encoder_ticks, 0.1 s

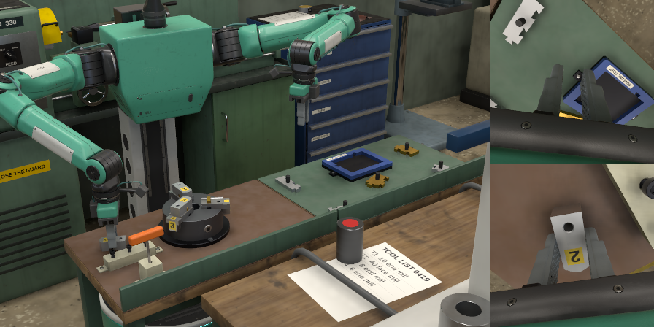R joints 102 50 -121 89 -81 68 -35, 637 -362 24, 0 0 -100, 94 -34 0, 27. L joints 113 60 -106 117 -78 89 -88, 501 292 183, -1 0 -100, -59 81 0, 20. Torso joints 638. Camera 2175 -732 937, -82 40 -42, 45 89 -3
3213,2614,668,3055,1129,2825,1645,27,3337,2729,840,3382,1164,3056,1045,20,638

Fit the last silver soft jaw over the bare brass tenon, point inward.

3223,2617,672,3059,1133,2837,1645,1,3337,2730,840,3382,1164,3056,1045,20,638
